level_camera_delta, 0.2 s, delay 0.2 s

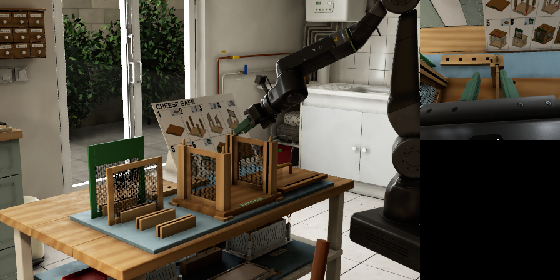R 98 318 1699, -60 62 50, 64 0 77, 35. Base. Camera 535, 0 20 98, 100 0 0

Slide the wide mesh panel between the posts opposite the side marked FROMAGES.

R457496469507471511500 B500500500
